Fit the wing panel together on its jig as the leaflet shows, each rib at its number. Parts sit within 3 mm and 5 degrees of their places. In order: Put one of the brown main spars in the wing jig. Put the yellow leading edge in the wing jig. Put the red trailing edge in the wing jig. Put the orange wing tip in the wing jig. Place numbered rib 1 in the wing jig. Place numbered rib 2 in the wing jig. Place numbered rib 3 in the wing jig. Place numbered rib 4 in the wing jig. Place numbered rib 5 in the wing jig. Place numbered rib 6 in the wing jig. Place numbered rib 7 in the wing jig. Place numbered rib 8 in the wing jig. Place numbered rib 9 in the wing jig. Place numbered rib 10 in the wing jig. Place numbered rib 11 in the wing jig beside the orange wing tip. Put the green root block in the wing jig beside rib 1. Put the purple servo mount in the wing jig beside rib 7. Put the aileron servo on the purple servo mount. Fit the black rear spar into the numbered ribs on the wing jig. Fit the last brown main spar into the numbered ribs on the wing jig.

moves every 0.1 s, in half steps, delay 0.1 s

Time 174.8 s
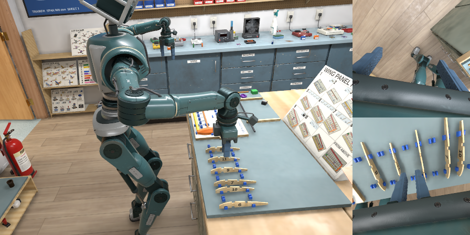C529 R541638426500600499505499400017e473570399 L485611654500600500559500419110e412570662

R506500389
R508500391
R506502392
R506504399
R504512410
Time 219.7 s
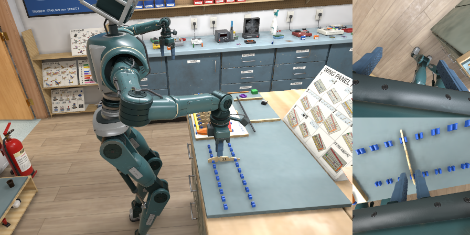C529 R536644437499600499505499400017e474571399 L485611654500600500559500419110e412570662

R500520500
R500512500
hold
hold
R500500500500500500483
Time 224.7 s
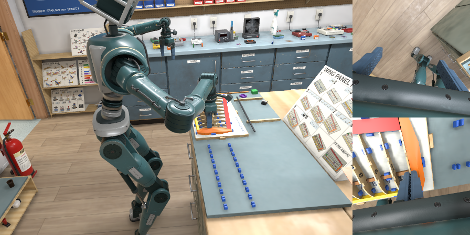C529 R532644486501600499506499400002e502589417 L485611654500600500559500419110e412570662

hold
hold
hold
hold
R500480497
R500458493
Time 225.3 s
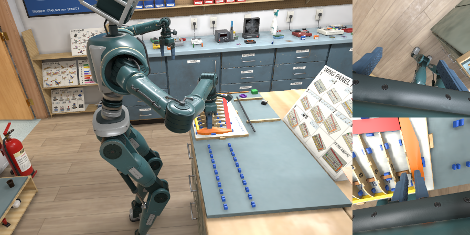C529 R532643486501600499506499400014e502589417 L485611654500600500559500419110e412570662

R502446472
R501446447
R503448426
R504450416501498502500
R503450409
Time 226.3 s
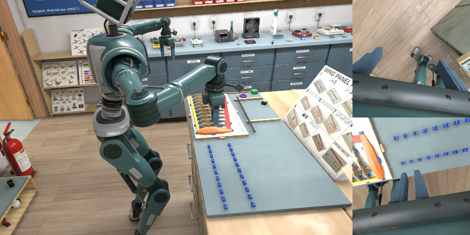C529 R534617449501600500506500400014e479572401 L485611654500600500559500419110e412570662

R503470443
R503480463500500500500
R500492483
R501498494
hold
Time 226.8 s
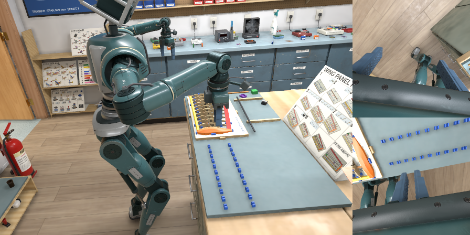C529 R535611438501600500506500400014e471569399 L485611654500600500559500419110e412570662

hold
hold
B499502495
B498505487
B496510476
B495514467
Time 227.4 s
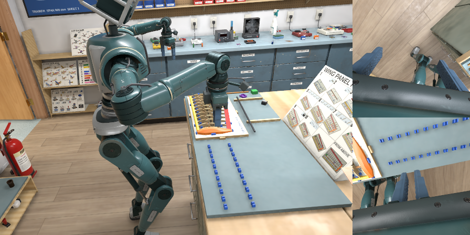C529 R533611437500600500505500400014e469569399 L487611653500600500558500418110e413570663

B494518457
B493521449
B492525441
B492528434
B491530428
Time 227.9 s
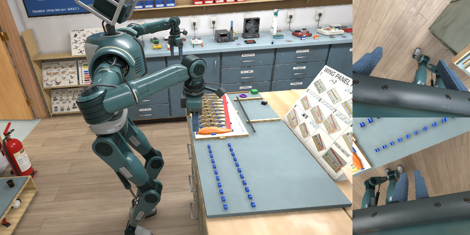C529 R512611430500600500489500401014e443569403 L501611651500600500544501410110e430570672

B490532424
B490533420
B490535417
B490535416
B490535416
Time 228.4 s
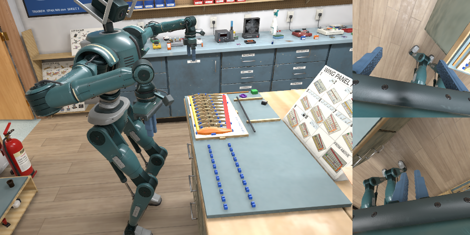C529 R474611427501600500461500408014e400569420 L525611642500600500517500401110e463570682

B490535417
B490534419
B490532423
B491530428
B491528434
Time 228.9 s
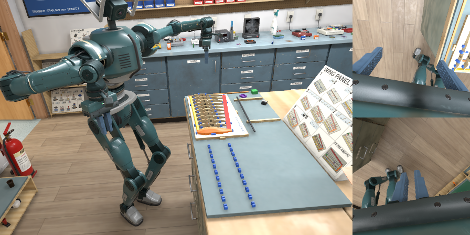C529 R434611435501600500436500423014e362569450 L547611625500600500487500401110e500570682

B492525440
B493521448
B494518457
B495514466
B496510475
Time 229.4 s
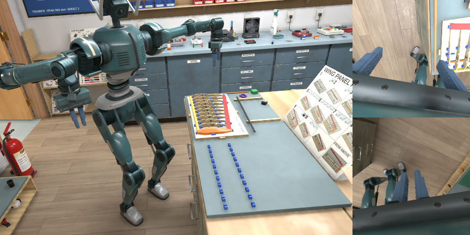C529 R409611447500600500421500438014e341569477 L559611610500600500467500406110e524570675

B498506485
hold
hold
hold
hold
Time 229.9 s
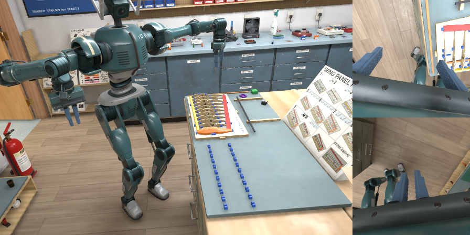C529 R404611450500600500418500442014e337569484 L561611606500600500462500407110e529570673

hold
L517508493500494500460
L537516486500490500460
L560528477500484500460
L574534469500478500460
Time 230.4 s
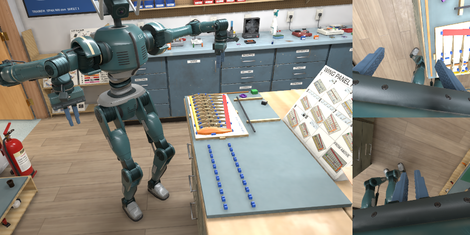C529 R404611451500600500418500442014e337569484 L565612605500600500466500406099e531570671

L583538465500476500460
L587540464500474500463
L589540466500474500500
L587540464499474498500
L586540465499476498500
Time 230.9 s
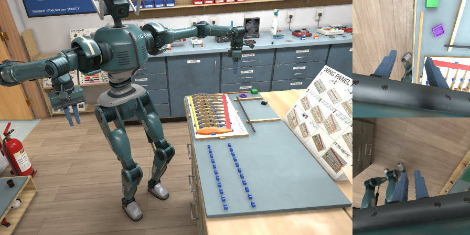C529 R404611451500600500418500442014e337569484 L586622596499600501487501401054e542571656

L581542466499476498500
L574546469499478498500
L565548473499480498500e520510429
L552550480500486500500
L540550484499490498500
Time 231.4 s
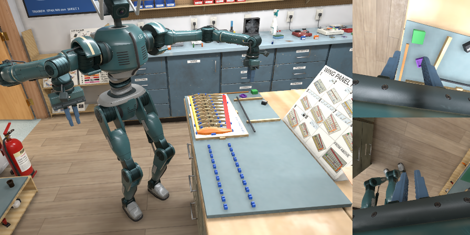C529 R404611450500600500418500442014e337569484 L606634588499600500508500400044e549574637

L522544489499494498500
L509534496
L503518500
hold
hold
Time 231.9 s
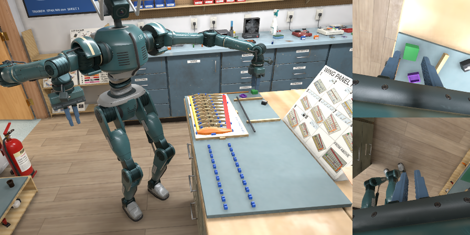C529 R404611450500600500418500442014e337569484 L611644586499600500513500401044e550578628

hold
L500506500502500499500
L501516502
L500524500502500499500
L500526500
L498522501
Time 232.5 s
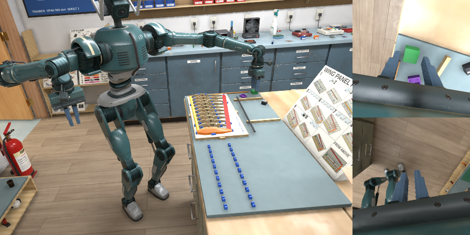C529 R404611450500600500418500442014e337569484 L611647586500600500513500401044e550579628

L501516502
hold
L500502500
hold
L500500500500500500460
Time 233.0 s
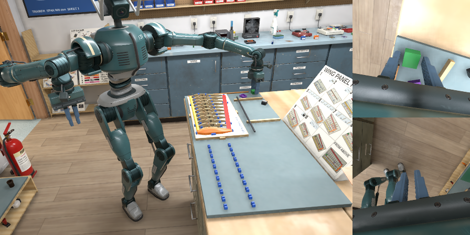C529 R404611450500600500418500442014e337569484 L611650586500600501513501401044e550581627

L500500500500500500460
L500500500500500500462
hold
L500500500
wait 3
L500478500
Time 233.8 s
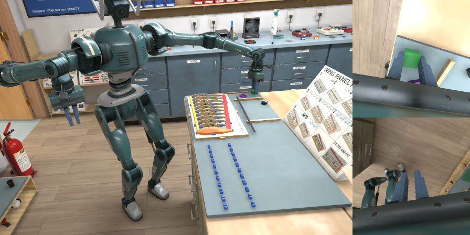C529 R404611450500600500418500442014e337569484 L611650586500600501513500401029e550581627

L497454500500498500500
L483436497500490500500
L468436493502482499500
L453452490500474497500
L442472488500468497500
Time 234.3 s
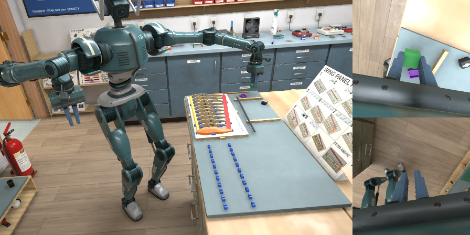C529 R404611450500600500418500442014e337569484 L608639585501600501519501402029e550576633

L433488486499462498500
L431496486499460498500
L431500486502460499500
L429502484502460499500
L428502485502460499500
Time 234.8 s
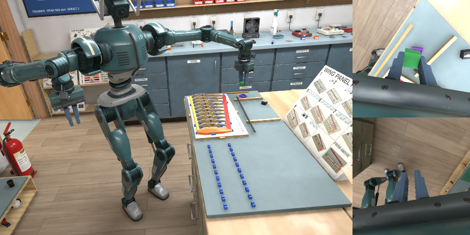C529 R404611451500600500418500442014e337569484 L591635582503600502550500413029e547574643

L429502487502460499500
L431500486502460499500
L429500484502460499500
L428500485502460499500
L428502485502460499500e502492496
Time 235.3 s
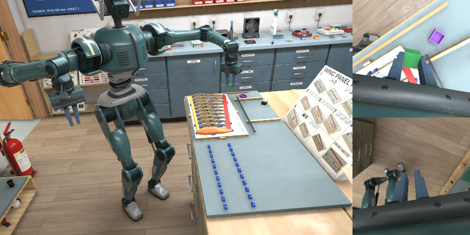C529 R404611450500600500418500442014e337569484 L572635578504600505577500437029e546574647

L431500486502460499500e503492493
L429500484502460499500
L428502485503458500500
L429500487503460500500
L431500486503462500500
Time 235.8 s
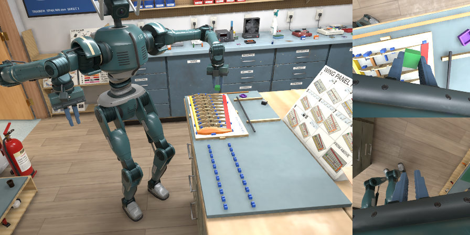C529 R404611451500600500418500442014e337569484 L553635575503600508595500469029e546574645

L433502486502462499500
L437506488502464499500
L446510490503470500500
L463518492501478502500
L479522495501488502500
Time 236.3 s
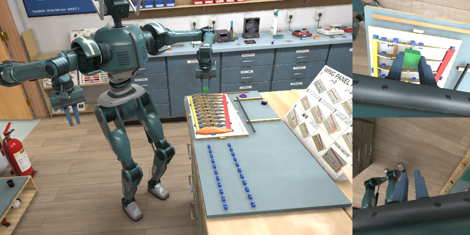C529 R404611451500600500418500442014e337569484 L537636572501599511600499500029e548575640

L492516499
hold
hold
hold
L500500500497500500500
L498500501496500501500
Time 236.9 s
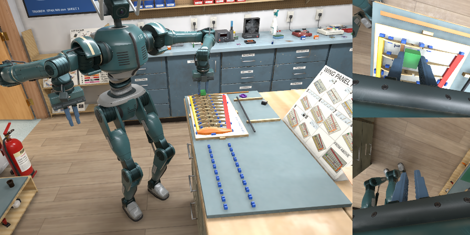C529 R404611450500600500418500442014e337569484 L534639571499599512600500505029e548577638

L500502503
L500504503
L500508500
L500508500
L500506497
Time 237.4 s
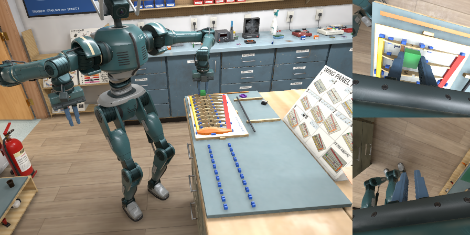C529 R404611450500600500418500442014e337569484 L533640571499600510600501505029e548577640

L500504497
L499504498497500500500
L500506500492500499500
L500510503484500499500
L501512504483500500500
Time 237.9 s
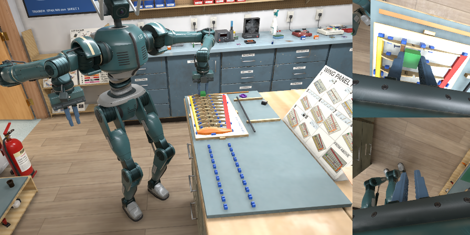C529 R404611450500600500418500442014e337569484 L533642571499600507600500505029e548577640

L501514502490500500500
L502514499
L502514499
L500512500
L497510500
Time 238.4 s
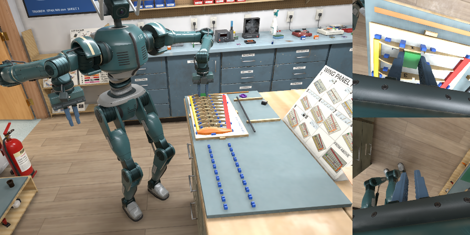C529 R404611450500600500418500442014e337569484 L534645571500600500600500505029e546578645

L500510500
L500508500
hold
hold
L500500500500500500512
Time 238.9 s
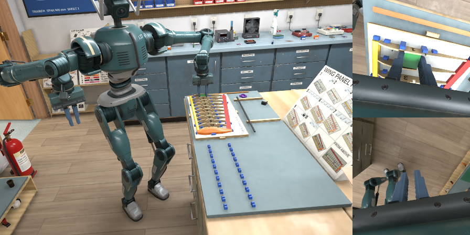C529 R404611451500600500418500442014e337569484 L533647571500600500600500505029e546579645

hold
hold
hold
hold
hold
L500486500
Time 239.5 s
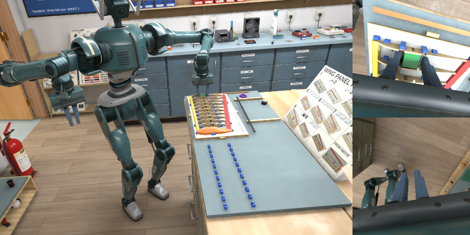C529 R404611450500600500418500442014e337569484 L533647571500600500600500505041e546579645

L500470500
L500456500
L500452500
L500458500
L500470500
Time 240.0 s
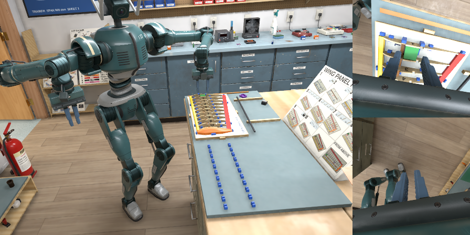C529 R404611450500600500418500442014e337569484 L533638571500600500600500505041e546577646

L500484500
hold
hold
hold
B503498500
B510492498
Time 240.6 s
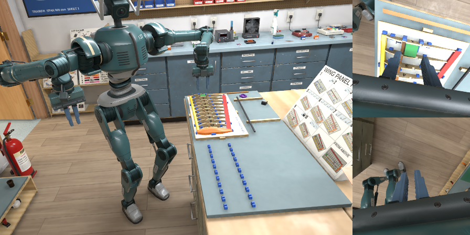C529 R404611450500600500418500442014e337569484 L533635571500600500600500505041e546576646

B520483496
L499500496500500500500 B529475494
B534471493
B536469493
B534471493
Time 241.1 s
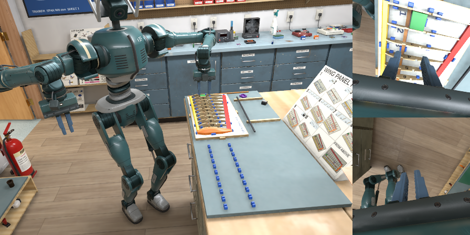C529 R402611434500600500417500444014e337569471 L534635552500600499600500503041e548576630

B528477494
B519484496
L501500504 B509493498
hold
hold
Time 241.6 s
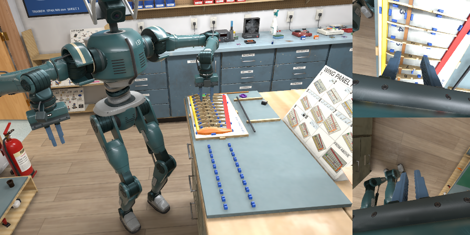C529 R401611420500600500416500445014e336569455 L535635536500600500600500502041e550576611

hold
hold
hold
hold
L518500514500494500474
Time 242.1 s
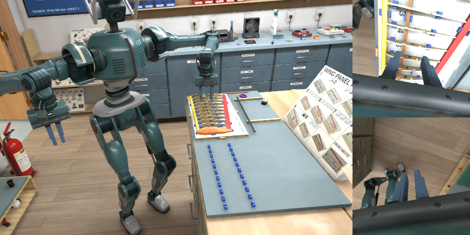C529 R401611421500600500416500445014e336569456 L535635537500600499600500502041e550576611

L540500528500488500500
L562500544500482500500
L577500555500478500500
L586500561500476500500
L590500563500474500500
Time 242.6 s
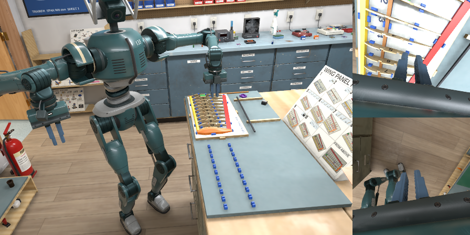C529 R401611421500600500416500445014e336569456 L549635547500600499599501516015e546574621

L591500565500474500500
L591500565500474500500
L589500562503474500500
L587504563503474500500
L582512559500476500500
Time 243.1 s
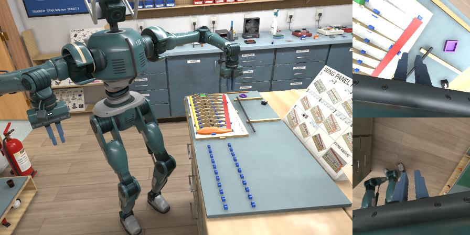C529 R401611421500600500416500445014e336569456 L573635563499600500592501539015e540573631

L576520554499478498500
L559532541502482499500
L544544530502488499500
L526544516502494499500
L510536507
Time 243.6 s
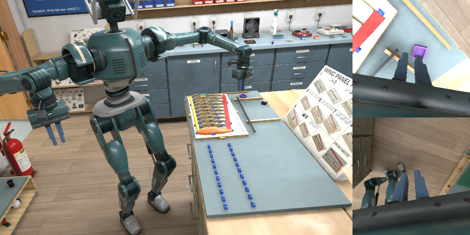C529 R401611421500600500416500445014e336569456 L589643575499600500585501553015e540574631

L502520499
hold
hold
L500500500
hold
L501510502497498500500
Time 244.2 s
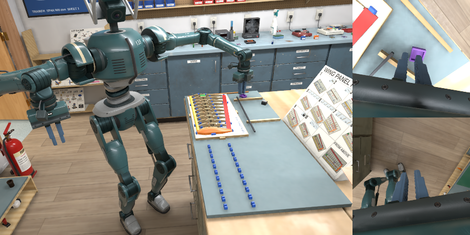C529 R401611421500600500416500445014e336569456 L589647575499600500585500553015e541575630

L500520503
L498522501
L500518500
L500510500
L500504500
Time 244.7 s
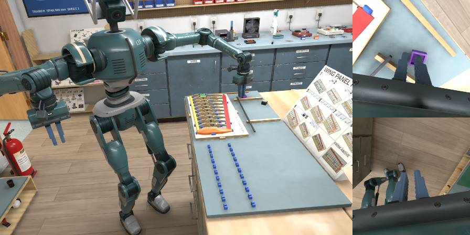C529 R401611421500600500416500445014e336569456 L589651575500600499584501554015e541575630

hold
L500500500500500500485
hold
hold
hold
hold
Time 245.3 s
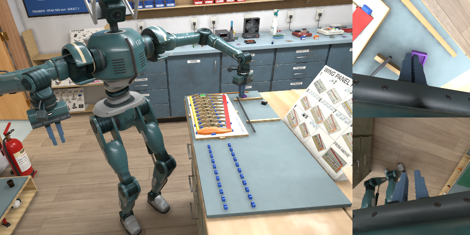C529 R401611421500600500416500445014e336569456 L589651575500600499584501554002e541575629

hold
L500478500
L498456497
L488442487500504500500
L473442473503508500500
L456452456503512500500
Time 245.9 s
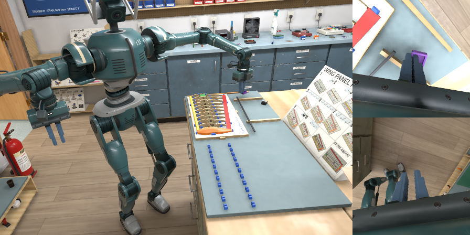C529 R401611421500600500416500445014e336569456 L588644574500600499585501553002e540574631

L442468441504514502500
L431482429502518503500e518498474
L427492422502520503500e523500466
L424498422504520502500e524504458
L424502422504520502500e527508449
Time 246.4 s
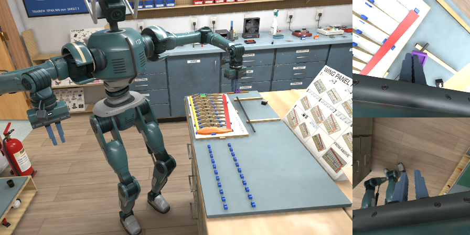C529 R401611421500600500416500445014e336569456 L573636558499600502591501541002e543573626

L423500420504520502500e528504443
L424500422504520502500
L423500420504520502500
L423500420503520500500
L428500424503518500500
